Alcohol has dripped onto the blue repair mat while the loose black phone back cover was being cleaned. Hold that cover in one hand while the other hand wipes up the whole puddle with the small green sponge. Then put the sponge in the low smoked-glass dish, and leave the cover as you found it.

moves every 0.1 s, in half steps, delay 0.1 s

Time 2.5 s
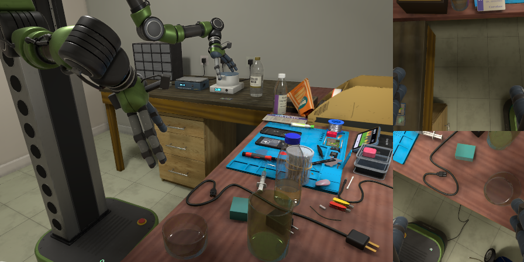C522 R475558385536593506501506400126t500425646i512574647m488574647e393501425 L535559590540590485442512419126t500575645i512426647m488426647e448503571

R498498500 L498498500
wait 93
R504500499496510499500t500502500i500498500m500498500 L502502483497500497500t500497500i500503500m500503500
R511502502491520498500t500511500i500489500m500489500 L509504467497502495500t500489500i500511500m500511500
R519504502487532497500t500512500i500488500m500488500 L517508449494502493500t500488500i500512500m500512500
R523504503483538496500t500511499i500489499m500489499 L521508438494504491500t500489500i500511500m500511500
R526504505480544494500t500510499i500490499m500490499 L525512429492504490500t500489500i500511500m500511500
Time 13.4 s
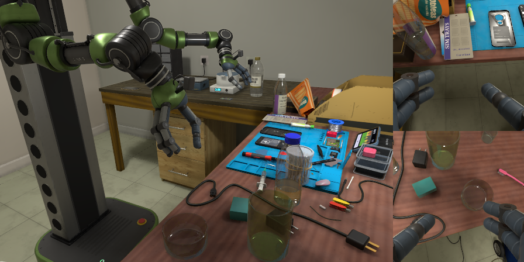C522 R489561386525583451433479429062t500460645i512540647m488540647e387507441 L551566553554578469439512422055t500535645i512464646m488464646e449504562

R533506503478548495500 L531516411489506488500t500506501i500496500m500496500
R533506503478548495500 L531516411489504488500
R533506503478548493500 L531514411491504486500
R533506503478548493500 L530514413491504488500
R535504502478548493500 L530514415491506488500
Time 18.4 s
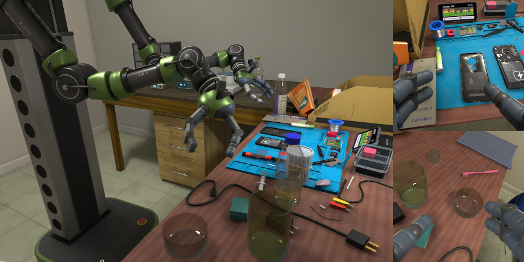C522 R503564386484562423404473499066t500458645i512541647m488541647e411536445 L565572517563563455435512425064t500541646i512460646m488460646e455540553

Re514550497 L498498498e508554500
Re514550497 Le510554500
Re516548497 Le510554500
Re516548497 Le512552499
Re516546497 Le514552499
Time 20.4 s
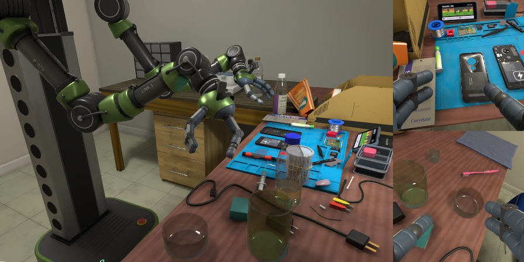C522 R503564386484562423404473499066t500458645i512541647m488541647e417557444 L565573517563563455435512425064t500541646i512460646m488460646e460564553

R536592498 L523568437
R538598498 L524572433
R536596498 L524570433
R533586499500500498500 L521564440
R527574500 L517554449
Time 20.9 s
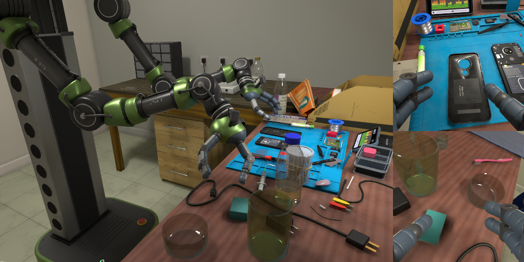C522 R511582385483561423404473499066t500458645i512541647m488541647e419556444 L571586504563563455435512425064t500541646i512460646m488460646e461563549

R518550500 L511536465
hold
L500506492
hold
hold
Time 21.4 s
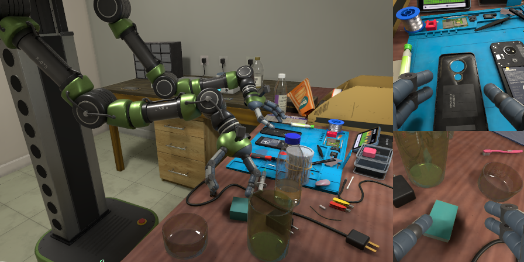C522 R514590385484561423404474500066t500458645i512541647m488541647e421554444 L573593499563563455435512425064t500541646i512460646m488460646e463562547

hold
hold
hold
L505508495500498500500
L512518489
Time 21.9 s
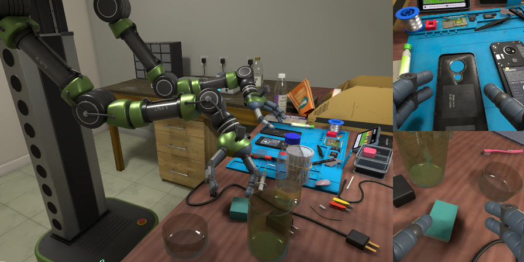C522 R514590385484561423404474499066t500458645i512541647m488541647e421554444 L573593499563563455435512425064t500541646i512460646m488460646e463562547

L514528489
L510530492
L505528495
L502522498
hold
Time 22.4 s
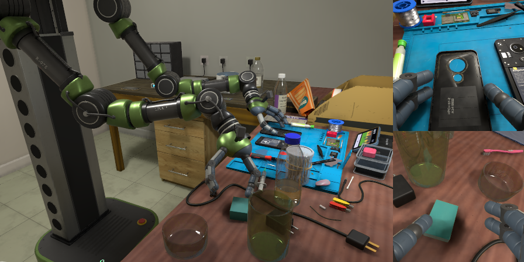C522 R514590385484561423404474499066t500458645i512541647m488541647e421554444 L575598497564563455436512424064t500541646i512460646m488460646e465560546

L498506500
hold
L498502500
Lm500501500
hold
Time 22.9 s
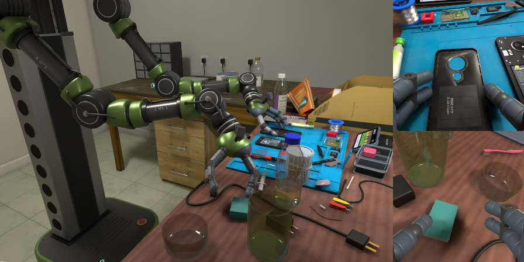C522 R514590385484561423404474499066t500458645i512541647m488541647e421554444 L575599497564563455436512424065t500541646i512460646m488459646e465560546

Lt500499500
Lm500502501
Lt500500499i500505500m500500501
L498502500
L498504500i500505500
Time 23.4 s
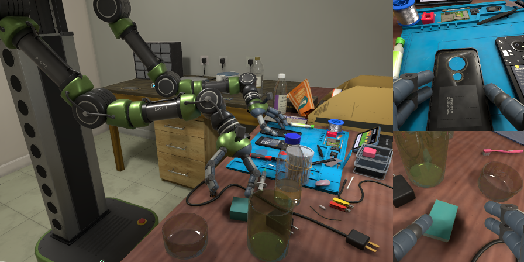C522 R514590385484561423404474499066t500458645i512541647m488541647e421554444 L575599497564563455436512424064t500542645i512462646m488459647e465560546

Li500505500
L498504500t500500501i500505501
Lt500496501i500501500m500502500
Lt500490500i500504499m500507499
L498506500t500484498i500508498m500512498
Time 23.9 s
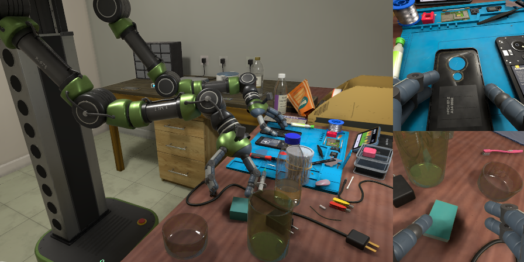C522 R514590385484561423404474499066t500458645i512541647m488541647e421554444 L575599497564563455436511424061t500541645i512468647m488459647e465560546

L498506500502498500500
Li500506499m500511499
Lt500491499i500505500m500511500
Li500504500m500512499
Lt500491498i500503499m500514498
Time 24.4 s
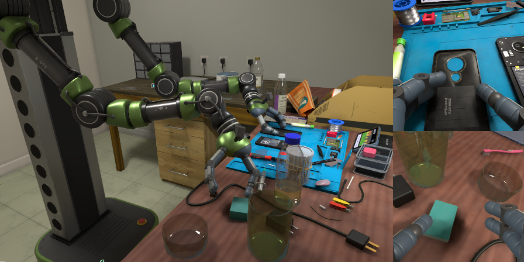C522 R514590385484561423404474499066t500458645i512541647m488541647e421554444 L576599497565562456436512424045t500531644i512477645m488461647e465560546

Lt500491498i500503499
Lt500492498i500501499m500514498
Lt500493499i500499501m500514499
Lt500494499m500513499
hold
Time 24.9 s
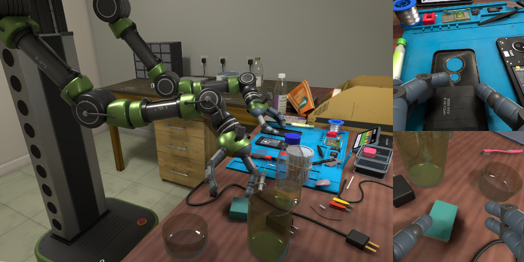C522 R514590385484561423404474499066t500458645i512541647m488541647e421554444 L576599497565562456436512424044t500530644i512479645m488460647e465560546

Lt500495499i500499500
R502500500t500505500i500495500m500495500 L496506501m500512499
R515498493500498500500 L496502501t500496500
R527500484t500505500i500495500m500495500 L496494501i500499500
R531510481t500501500i500499500m500499500 L498484500
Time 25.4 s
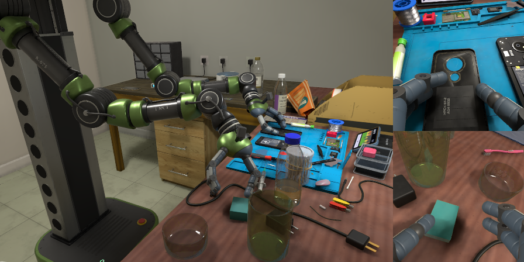C522 R515590385484561423404474499058t500462645i512537647m488537647e421554444 L576599497565563456436512424045t500530644i512478645m488460647e465560546

R527524484500498502500t500508499i500494499m500494499 L498470498
R516532488t500501500i500499500m500499500 L498456498
R505534495t500507499i500494499m500494499 L498444498
R500532498t500499500i500500501m500500501 L496442499t500495499i500499500m500509499
R498528498 L498442500
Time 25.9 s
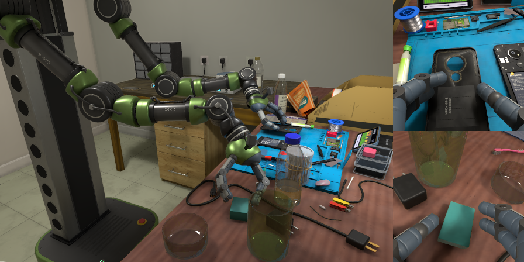C522 R520595383484561423404473498048t500468645i512532646m488532646e427549442 L575593497564563456436512424045t500532645i512477645m488462647e465560546

R498520498i500502500m500502500 L498452500t500496499
L498462500
L498474498
L498486498t500495499m500509499
Lt500494499i500501500m500510499
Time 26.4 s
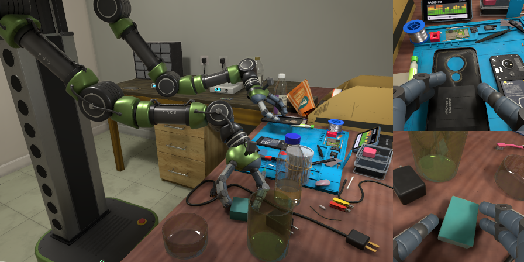C522 R520599382484561423404473498051t500466645i512534646m488534646e427549442 L576585497564563456436512424046t500532645i512476645m488462647e466560546

hold
R498498500
hold
hold
hold
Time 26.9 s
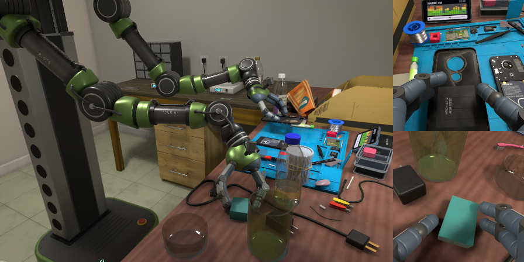C522 R520599382484561423404473498051t500466645i512534646m488534646e427549442 L576585497564563456436512424046t500532645i512477645m488462647e466560546

hold
hold
hold
hold
Lt500495499i500499500m500509498
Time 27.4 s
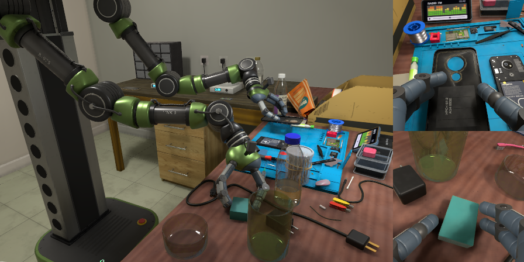C522 R520599382484561423404473498051t500466645i512534646m488534646e427549442 L576585497564563456436512424046t500532645i512477645m488462647e466560546

hold
Lm500509499
hold
Lt500494499i500501500m500510499
hold
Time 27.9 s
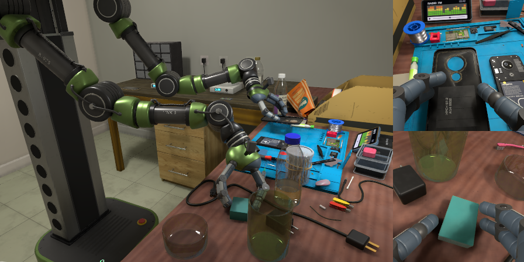C522 R520599382484561423404473498051t500466645i512534646m488534646e427549442 L576585497564563456436512424046t500532645i512476645m488462647e466560546

hold
R498498498500500498500t500503500i500497500m500497500
Rt500511500i500489500m500489500
Rt500511500i500488500m500488500
Rt500510500i500489500m500489500
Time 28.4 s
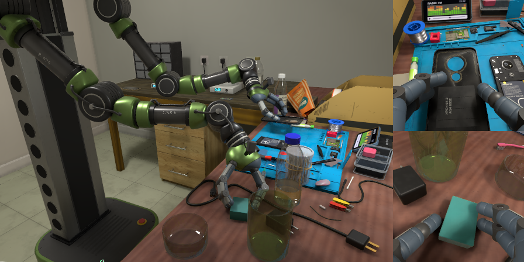C522 R520599382485561423404473498039t500472645i512528646m488528646e427549442 L576585497564563456436512424046t500532645i512477645m488462647e466560546

Rt500503500i500498500m500497500
Rt500508498i500495499m500494499
Rt500512496i500493498m500490497
hold
Ri500494499m500491498
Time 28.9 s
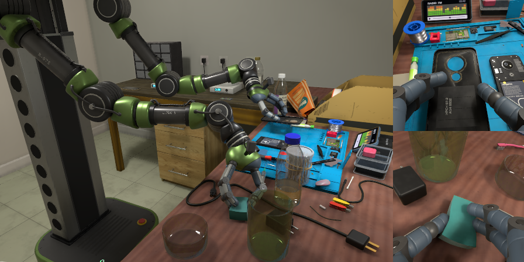C522 R520599382485561423404473498020t500483643i512518645m488521646e427549442 L576585497564563456436512424046t500532645i512477645m488462647e466560546

R496494501t500506499m500492498
R496480501t500504500
R496460501t500503500m500494499
R495434503t500501500i500501500m500495499
R492414510502498500500t500500501i500502501m500496499
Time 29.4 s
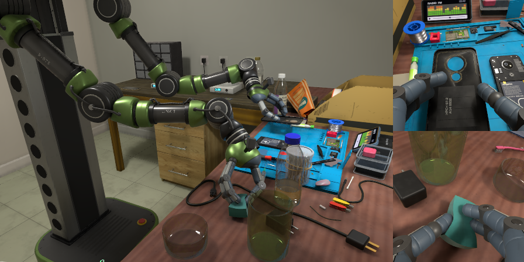C522 R520595382485561422404473498014t500485644i512513644m488519646e426549442 L576585497564563456436512424046t500532645i512477645m488462647e466560546

R483394524502492500500t500499501i500503502m500497500
R473382543500486500500
R459378563500482500500
R450380577500478500500t500501500
R444382586500474500500
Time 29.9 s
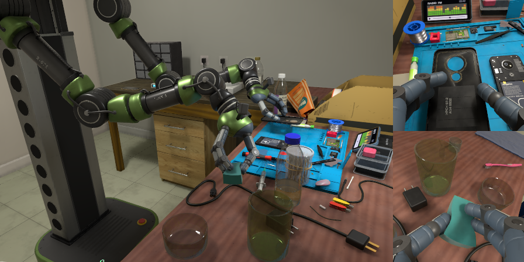C522 R517577388489562422404474492019t500483645i512516646m488521647e421554445 L576585497564563456436512424046t500532645i512477645m488462647e466560546

R442386591500472500500t500501500i500501500
R446388598498470500500m500496499
R452394605498466500500t500501500
R462402615498460500500
R474416623500456502500
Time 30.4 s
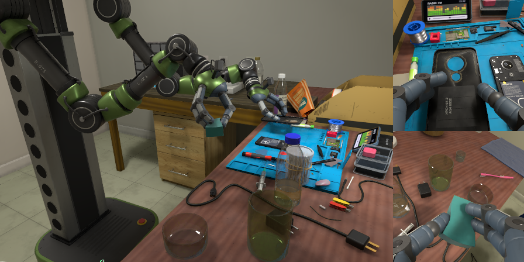C522 R507555405505562421407474474020t500482646i512517646m488521647e413560451 L576585497564563456436512424046t500532645i512477645m488462647e466560546

R491436625500452502500
R506458626500450502500
R523482622500448500500
R538502616500446500500
R555526609500446500500
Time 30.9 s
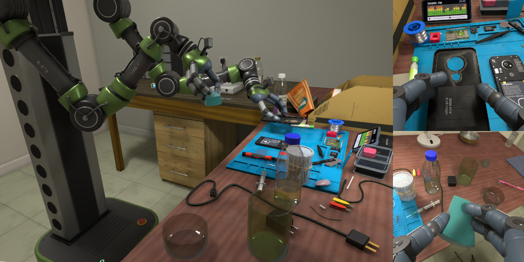C522 R507544432532561428422473443021t500481646i512517646m488521647e411562457 L576585497564563456436512424046t500532645i512477645m488462647e466560546

R568548602500446500500
R581570586500450500500
R588586574502454500500
R593600557502460498500
R594608545502466498500
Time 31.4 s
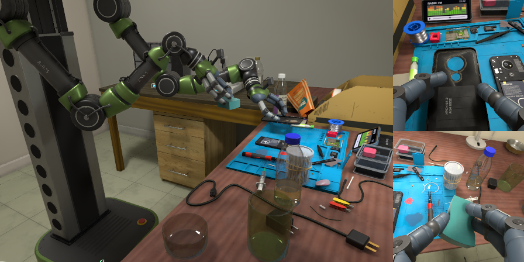C522 R522555450553561442445473421021t500481646i512517646m488521647e410562460 L576585497564563456436512424046t500532645i512477645m488462647e466560546

R594612534502470498500
R592614528502472500500
R587610524502474500500
R581602521502476500500
R569586517500480498500
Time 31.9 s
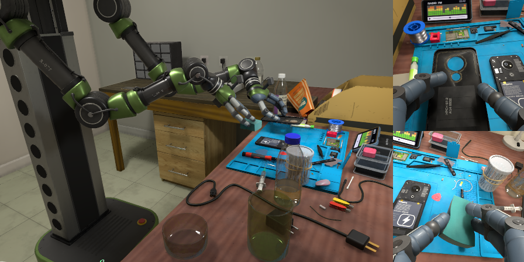C522 R540576458564562454462473412021t500481646i512517646m488521647e414560460 L576585497564563456436512424046t500532645i512477645m488462647e466560546

R556570512500482498500
R536546506
R519524502
hold
hold
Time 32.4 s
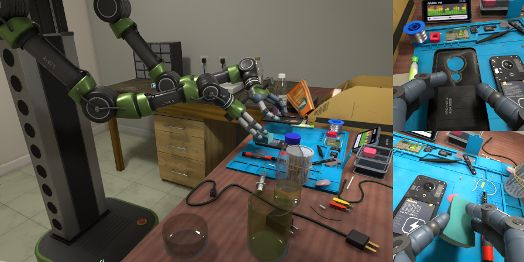C522 R549588461568561460470473408021t500481646i512517646m488521647e420556460 L576585497564563456436512424046t500532645i512477645m488462647e466560546

hold
hold
hold
R505512495
R510526492
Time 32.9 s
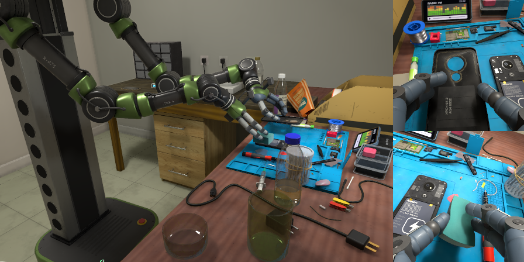C522 R550588460568561460470473408021t500481646i512517646m488521647e420556460 L576585497564563456436512424046t500532645i512477645m488462647e466560546

R512536489
R510538490
R505536493502500502500
R503532495
R500528498
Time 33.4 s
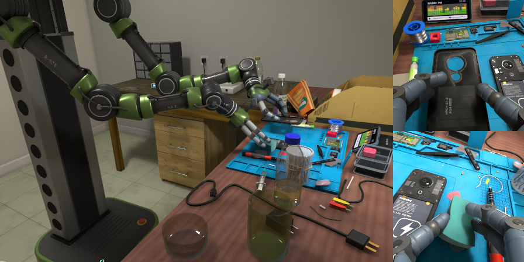C522 R552595459568562460470474408021t500481646i512517646m488521647e422554459 L576585497564563456436512424046t500532645i512477645m488462647e466560546

R498522500
R491514504
R484506510
R477502515
R473500516
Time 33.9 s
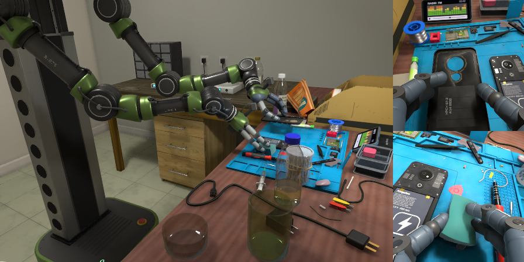C522 R551598459568562460470474408021t500481646i512517646m488521647e422554459 L576585497564563456436512424046t500532645i512477645m488462647e466560546

R472498512m500496499
R475498506
R476496493
R478496482
R483498477
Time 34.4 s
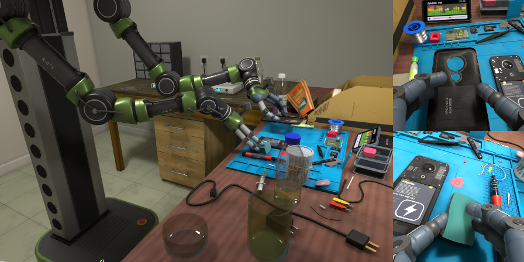C522 R547598461568562461470474408021t500481646i512517646m488521648e418557460 L576585497564563456436512424046t500532645i512477645m488462647e466560546

R491502479
R504504481
R512502481
R520500479
R520498481
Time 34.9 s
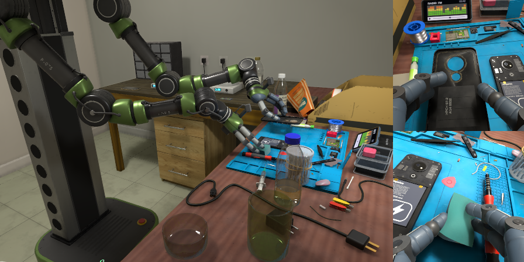C522 R546598458568562461470474408021t500481646i512517646m488521647e417558458 L576585497564563456436512424046t500532645i512477645m488462647e466560546

R522498487
R520496496
R512498506
R503498516
R490500521
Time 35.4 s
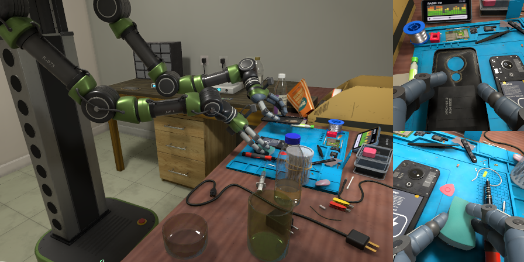C522 R551598456568562460470474408021t500481646i512517646m488520647e421555457 L576585497564563456436512424046t500532645i512477645m488462647e466560546

R481498523
R474498520
R471496519
R475480516
R480460511
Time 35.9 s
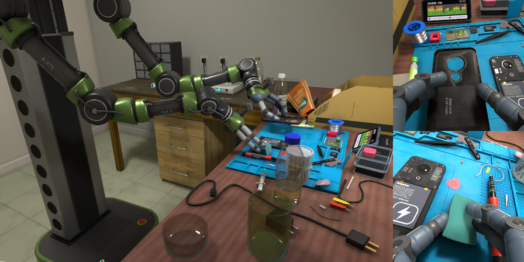C522 R547598460568562460470474408021t500481646i512517646m488522648e418557459 L576585497564563456436512424046t500532645i512477645m488462647e466560546

R476438495
R468426474
R450438443
R437454418
R432472407
